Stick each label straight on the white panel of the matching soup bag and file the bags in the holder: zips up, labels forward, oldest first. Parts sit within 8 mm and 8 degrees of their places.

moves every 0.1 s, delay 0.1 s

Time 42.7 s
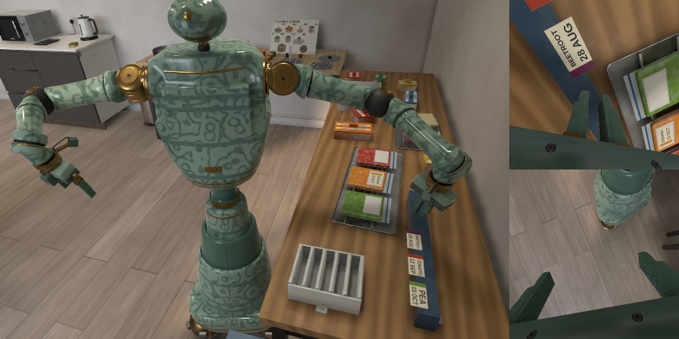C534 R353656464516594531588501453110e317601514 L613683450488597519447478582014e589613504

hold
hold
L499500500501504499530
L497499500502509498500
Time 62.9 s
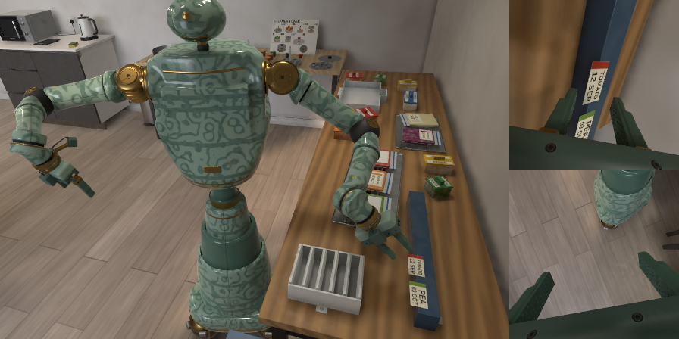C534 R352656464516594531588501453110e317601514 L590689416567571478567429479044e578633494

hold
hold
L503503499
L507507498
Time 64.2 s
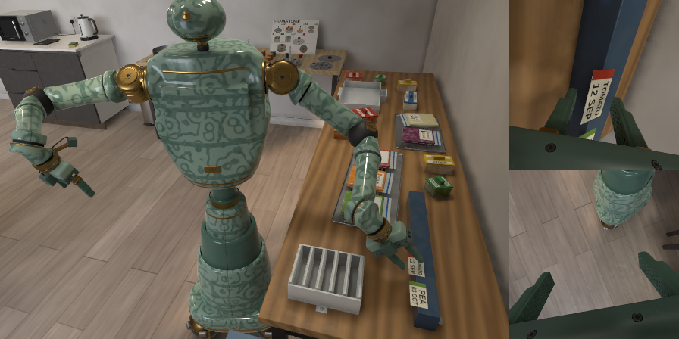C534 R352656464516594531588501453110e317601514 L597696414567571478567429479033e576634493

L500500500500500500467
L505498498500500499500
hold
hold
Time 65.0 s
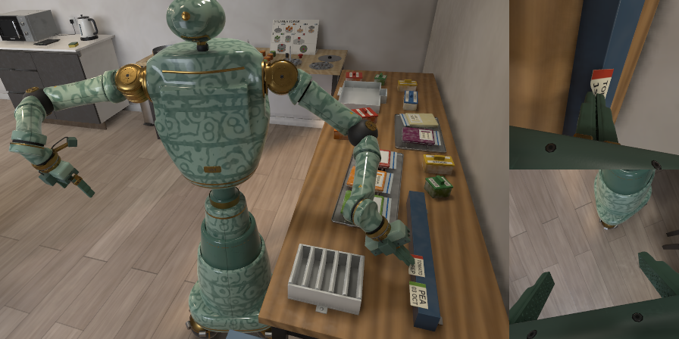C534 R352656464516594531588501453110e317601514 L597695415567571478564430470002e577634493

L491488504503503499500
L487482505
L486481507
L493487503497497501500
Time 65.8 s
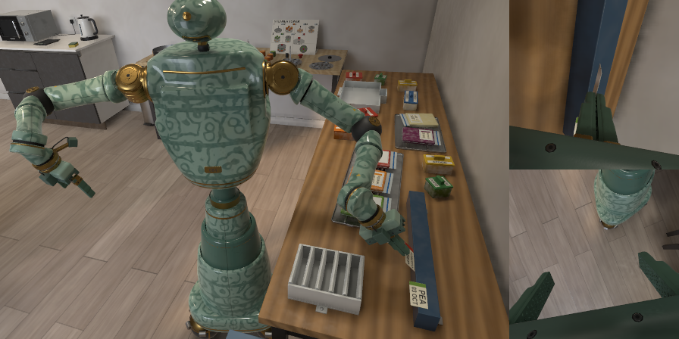C534 R352656464516594531588501453110e317601514 L592685416564574480570433475000e580629495

L502486499505499514500
L502487499505500513500
L501489500504500511500
L501493500502500506500
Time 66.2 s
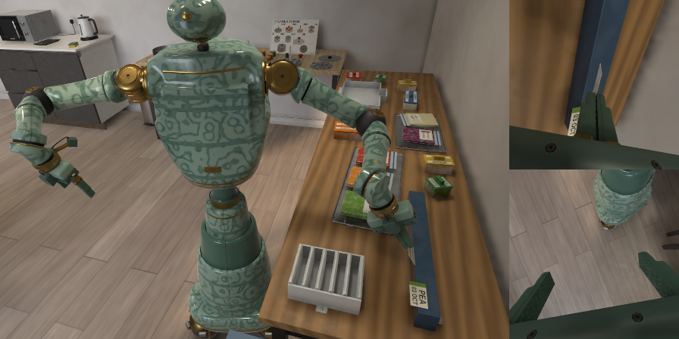C534 R352656464516594531588501453110e317601514 L593678416546587485583451473000e583624495

L500498500501500502500
hold
hold
hold
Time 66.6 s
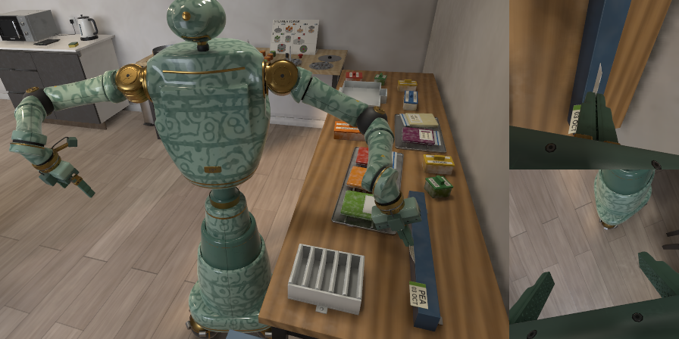C534 R352656464516594531588501453110e317601514 L593678416545588486584453473000e583624494

B500500501
B497499508
B493496520
B488493535
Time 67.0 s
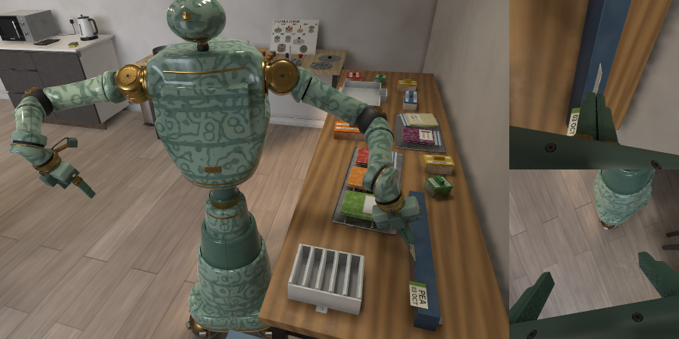C534 R354656462515594531590501455110e316601512 L595678421545588487585453475000e583624499

B484491548
B481489558
B479488566
B477487571
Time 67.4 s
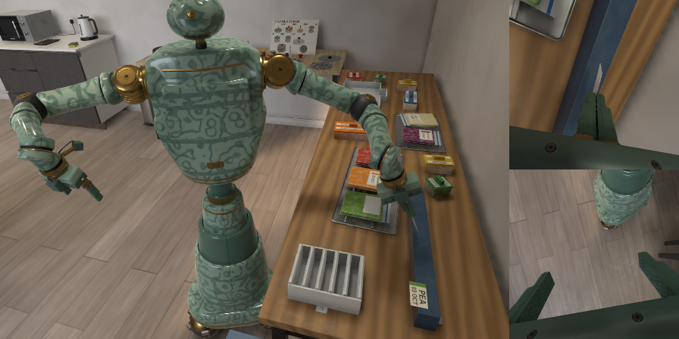C534 R362656454509594533596501471110e317601497 L608678455547588495588453490000e582624530

B477486572
B478487569
L499499500 B479488563
B482490554
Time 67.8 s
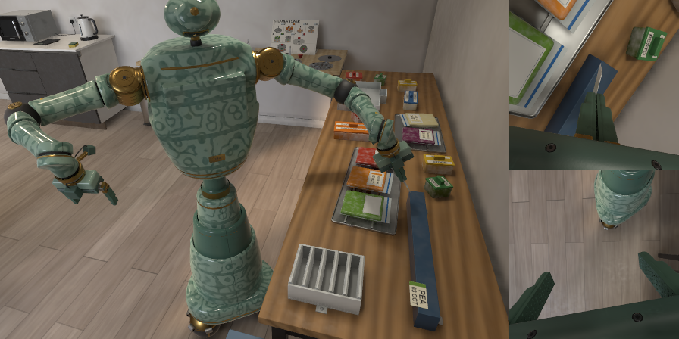C534 R375656447502594535600501492110e322601478 L614678498547588504588453509000e574624566

B486492545
B490494532
B494497517
hold
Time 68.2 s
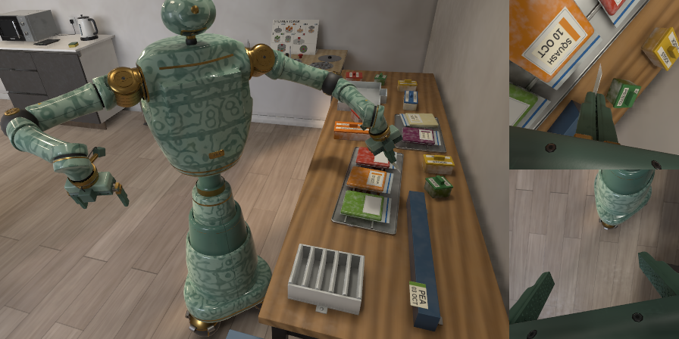C534 R382656444498594535600501502110e326601470 L614678520546588509586453518000e567624583

hold
hold
hold
hold
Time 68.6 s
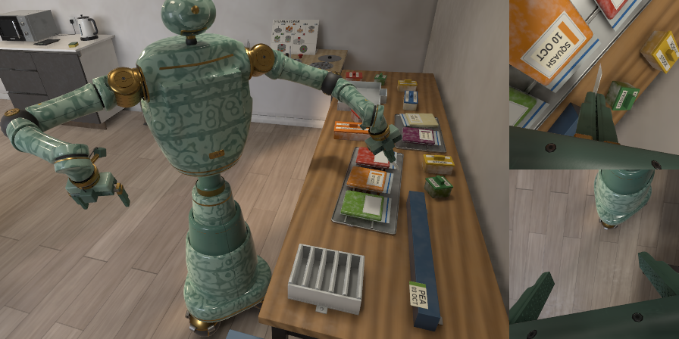C534 R382656444498594535600501502110e326601470 L615678520546588509586453517000e567624583

L501500507500502501500
L504500515500505502500
L508501527501509504500
L510501537501512506500
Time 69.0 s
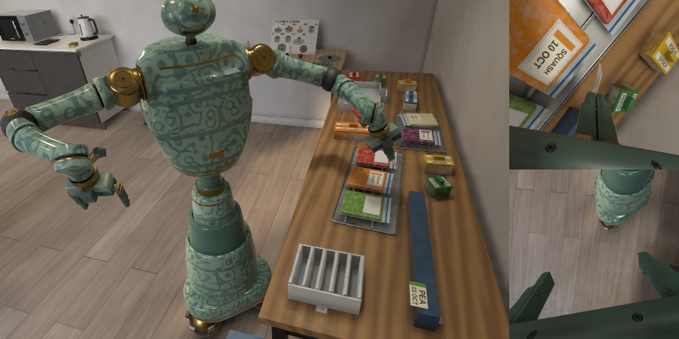C534 R382656444499594535600501502110e326601470 L617679528543590506590457508000e568618590

L511500543501514507500
L512501546501515508500
L512501546501516508500
L512500545501516508500
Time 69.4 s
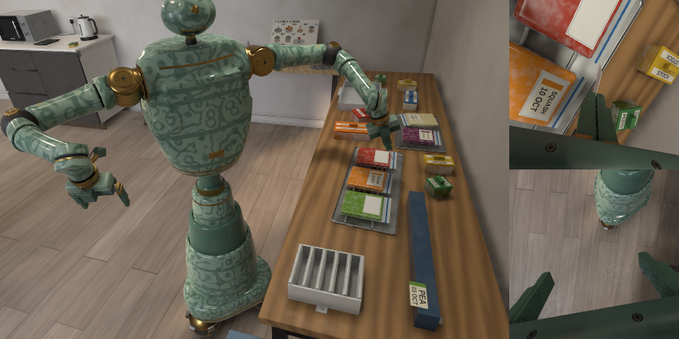C534 R382656444499594535600501502110e326601470 L620679549532595498594468486000e568592601

L512500544500515508500
L513502542500513507500
L510508532500511505500
L506514522501508503500
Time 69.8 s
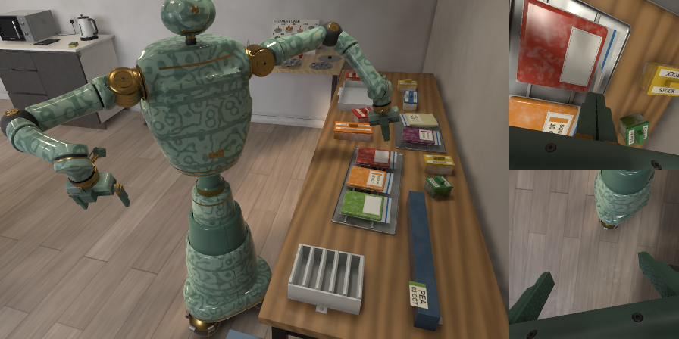C534 R382656444499594535600501502110e326601470 L624681564523597493593476471000e567582603

L503514511501504502500
L502511504
L500506501
hold
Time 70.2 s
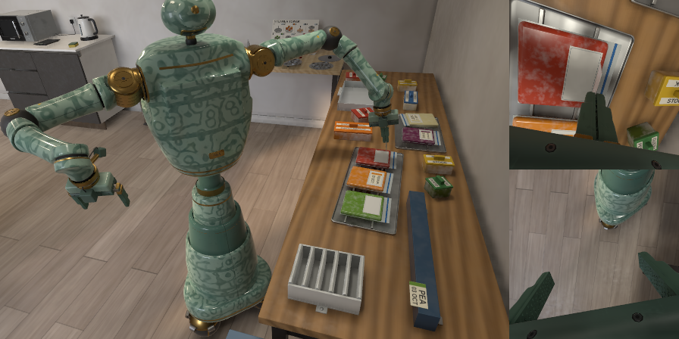C534 R382656444498594535600501502110e326601470 L625686567521597492592478468000e567586603

hold
hold
L500505499
L501512499500501500500
L500520500
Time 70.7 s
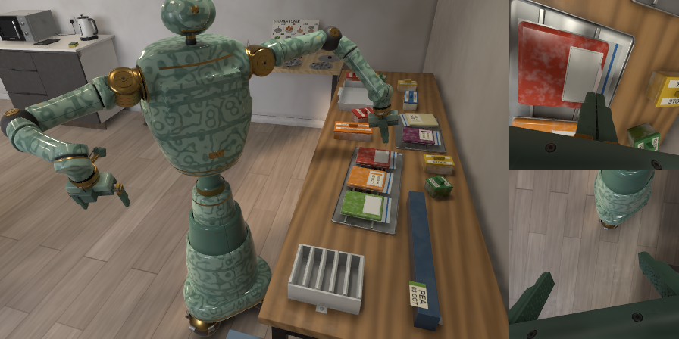C534 R382656444499594535600501502110e326601470 L625687567521597493592478467000e568588603

L499524501
L497521501
L494517502
L493514503
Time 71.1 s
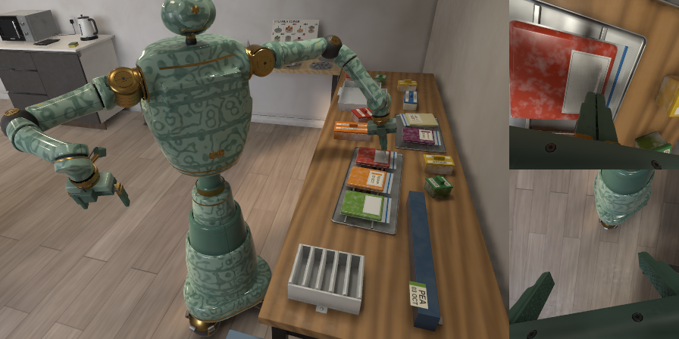C534 R382656444499594535600501502110e326601470 L623697567521597492592478467000e568595603

L494512503
L495510502
L497508501
L499506501
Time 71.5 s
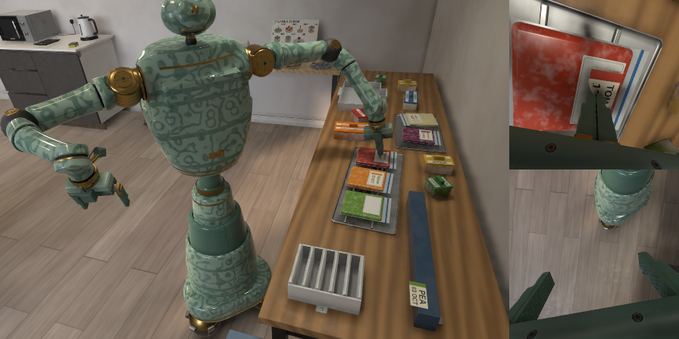C534 R382656444498594535600501502110e326601470 L621702568521597492592478467000e568598603

L500504501
hold
L500502500
hold
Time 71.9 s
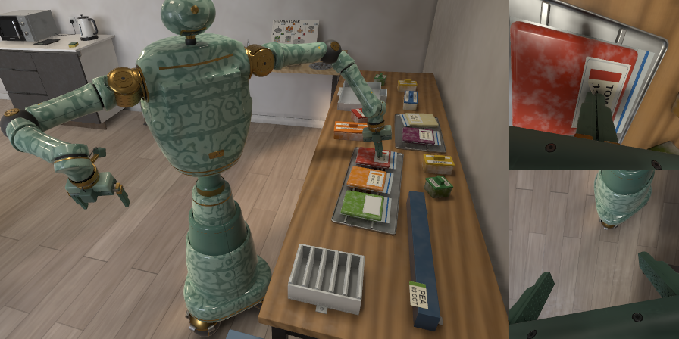C534 R381656444499594535600501502110e326601470 L621703568521597492592477467000e568599602

hold
L500500501
L500499501
hold
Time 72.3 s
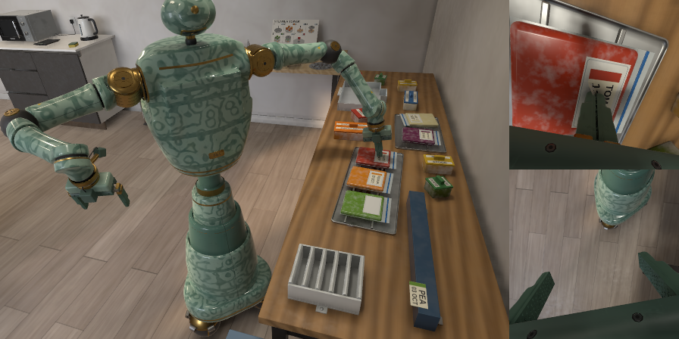C534 R382656444498594535600501502110e326601470 L621703568521597492592478467000e568598602

L500498500500501500514
hold
L500499500
hold
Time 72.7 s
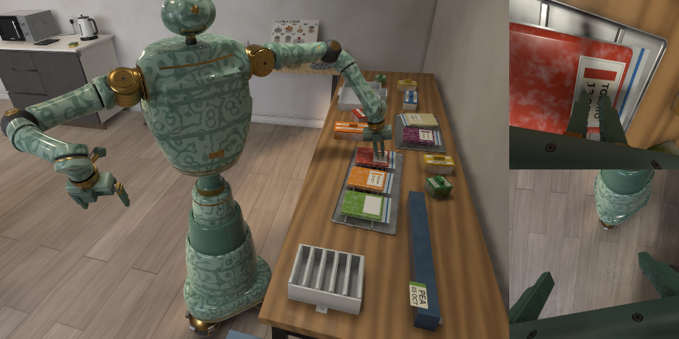C534 R382656444498594535600501502110e326601470 L621703568521597492591478466014e568598603

L500498500
L500491500
L501481501
L501467500
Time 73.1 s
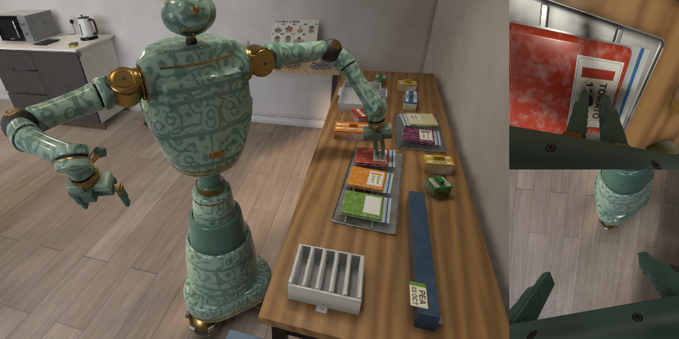C534 R382656444498594535600501502110e326601470 L622699568521597492591478466014e568594603

L501459500
L501465500
L500477501
L501488501
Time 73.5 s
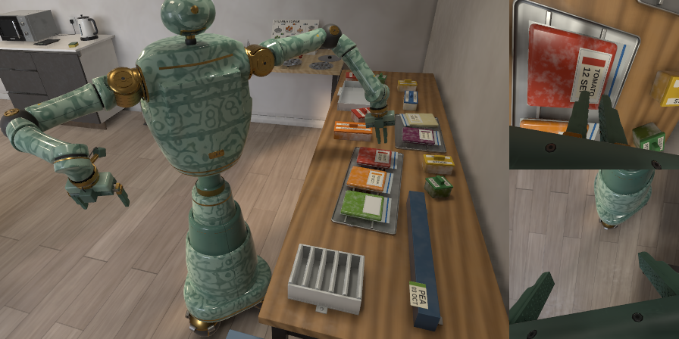C534 R382656444498594535600501502110e326601470 L622684568521597492591477466014e567582603

L500496500500500500500
hold
hold
hold
B502499497
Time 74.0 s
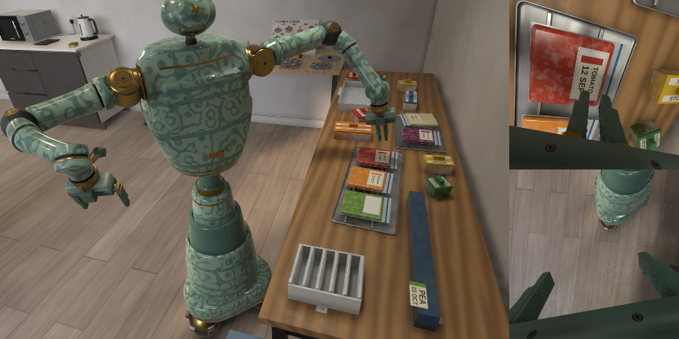C534 R382656444498594535600501502110e326601470 L622683568521597492591477466014e566581603

B506496491
B511493485
B515491479
B519489473
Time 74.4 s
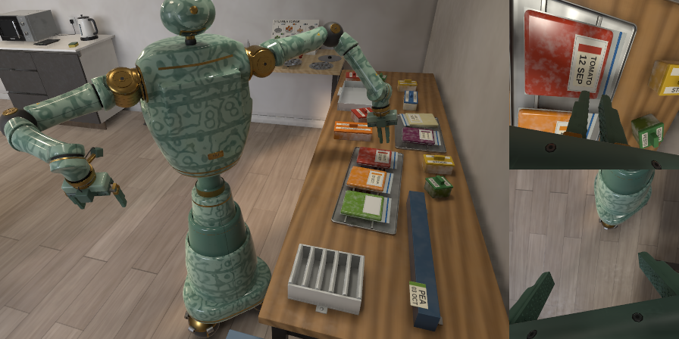C534 R378656442500594534600501499110e322601470 L622684559521597491590477463014e568581593

B523486468
B525484465
B528482461
B530481457
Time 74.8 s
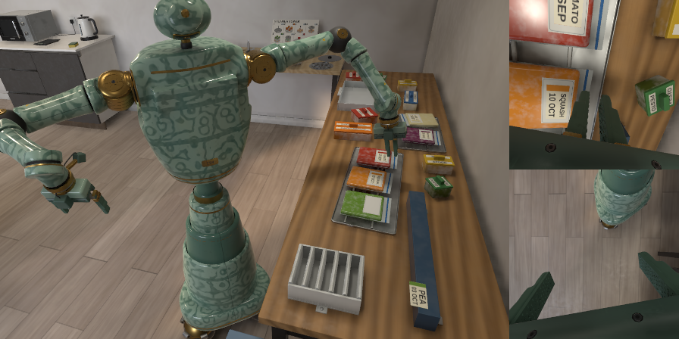C534 R366656437503594534599501489110e312601470 L621684528520597489586477454014e570581566

B531480455
B531480455
B532480454
B532480455
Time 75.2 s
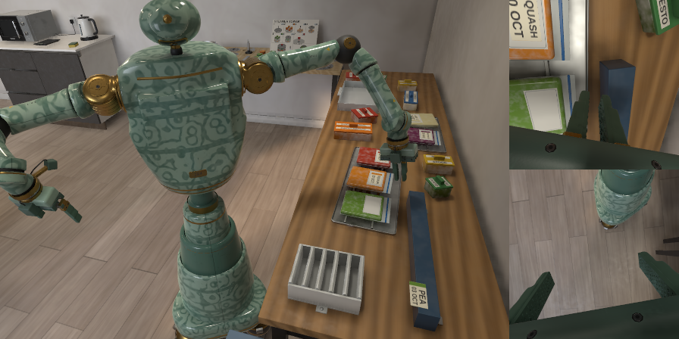C534 R348656431508594534597501475110e300601472 L613684487518597487579477443014e568581531

B531480456
B529481459
B527483462
B524485466
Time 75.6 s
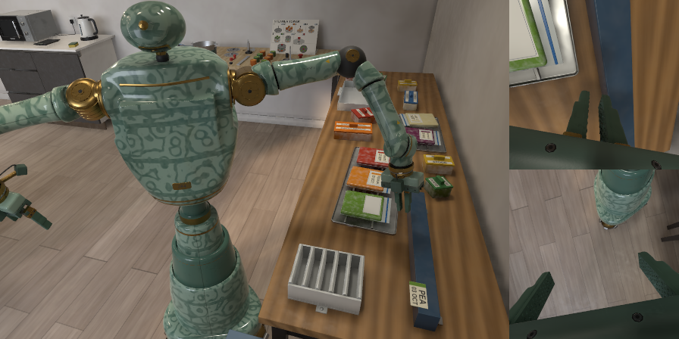C534 R331656428512594532593501463110e289601475 L601683448517597485571478433014e562581499

B521487470
B517489475
B513492481
B510495487
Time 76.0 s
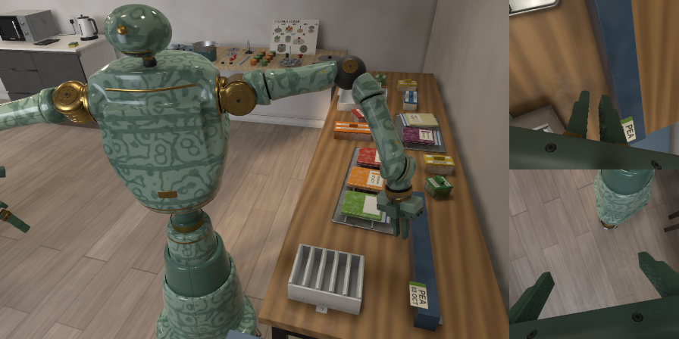C534 R319656428515594531589501455110e282601478 L590684424515597483565478427014e557581480

B505497493
hold
hold
hold
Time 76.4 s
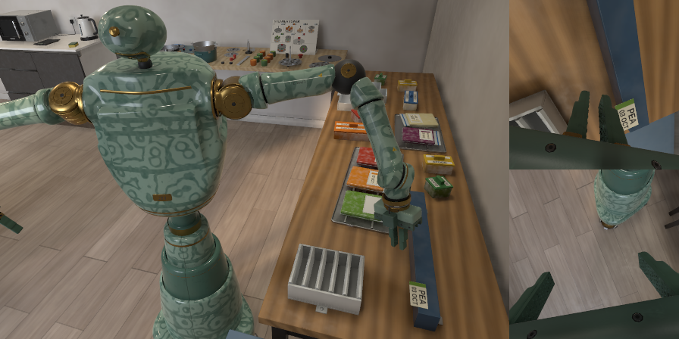C534 R317656428516594531588501453110e281601478 L587683420515597483563477426014e556581477

hold
hold
L499500496499498498530
L497499492497495496500
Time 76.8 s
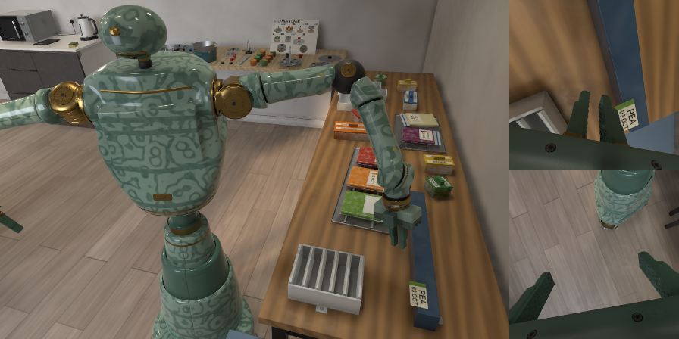C534 R317656428515594531588501453110e281601478 L588684419515597483564477426014e556581477

L494499486494491493500
L491499480493488490500
L489500475491485488500
L489499472489483486500
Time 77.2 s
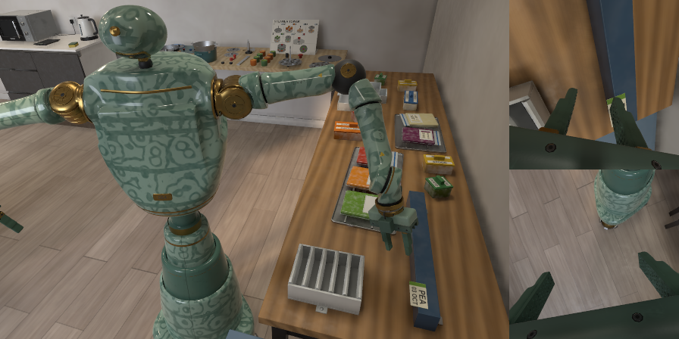C534 R317656428515594531588501453110e281601478 L585683412530593479570463438044e556583474

L490497471488483486500
L491497472488483486500
L493500474490484487500
L495503477491486488500
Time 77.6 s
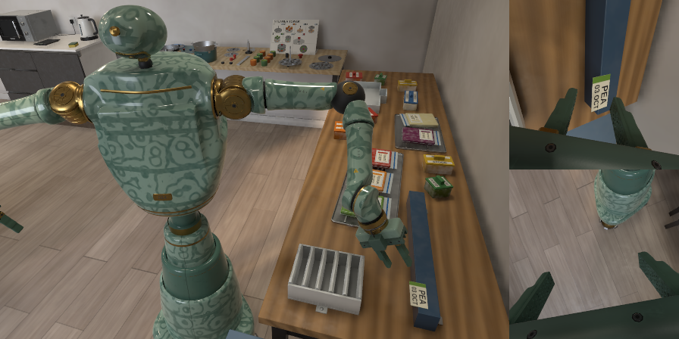C534 R317656428515594531588501453110e281601478 L581683400555580476571440464044e556606475

L499509483493490491500
L503513489496494495500
L505513494499497498500
L505511498
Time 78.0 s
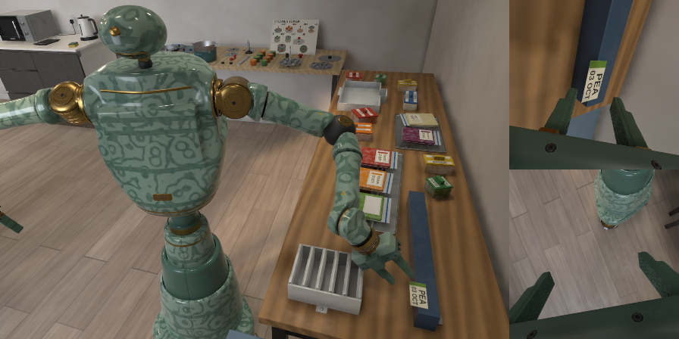C534 R317656428515594531588501453110e281601478 L582687393567571479568430478044e551622471

L503506500
hold
hold
L503503499
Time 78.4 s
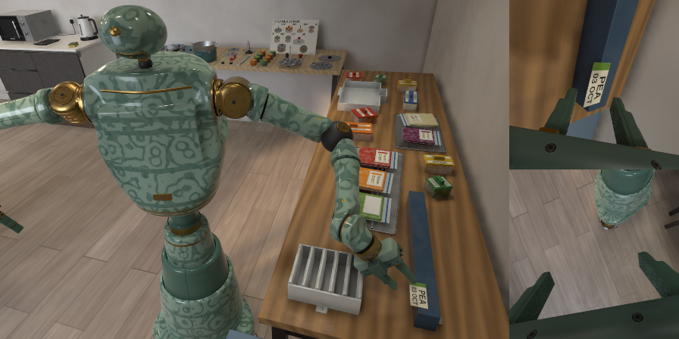C534 R317656428515594531588501453110e281601478 L583689392567571479568430479044e550623471

L507507498
L511511496499501500500
L513514495
L511512496
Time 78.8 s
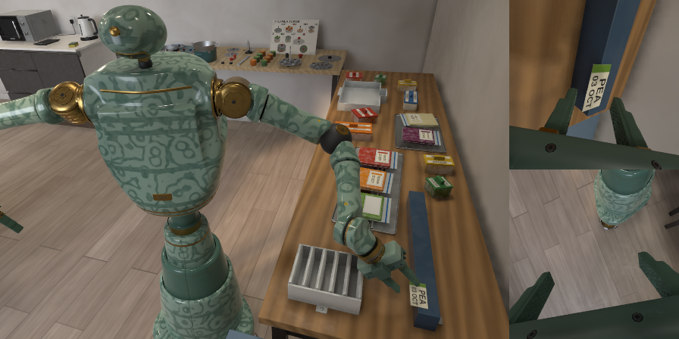C534 R317656428516594531588501453110e281601478 L588694391567571478567429478044e549626469

L508508498
L504504500
hold
hold
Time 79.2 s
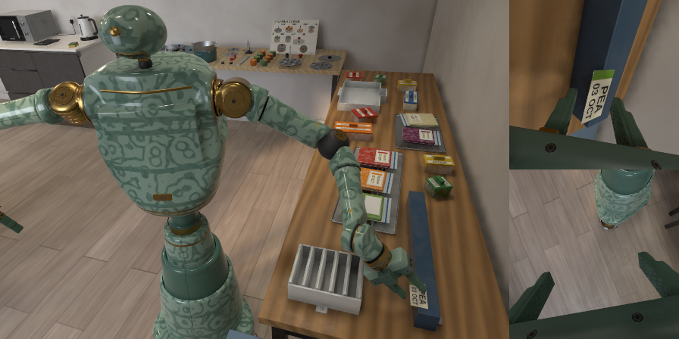C534 R317656428515594531588501453110e281601478 L590696391567571478567429478044e548628468

L500500500500500499460
L500500500500500499460
L500499500500500500473
hold
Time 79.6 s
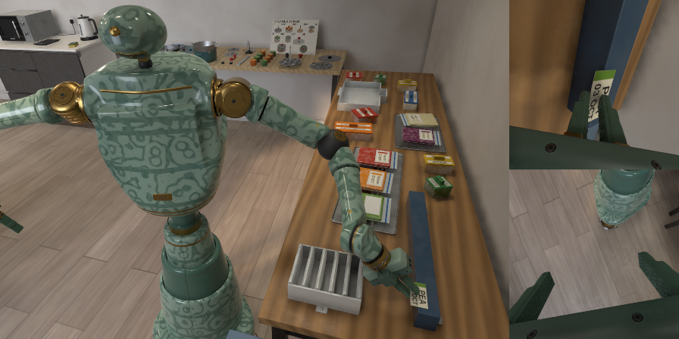C534 R316656428516594531588501453110e281601478 L589695391568570478567429478000e548628469

hold
hold
hold
hold
L501500500504505498500
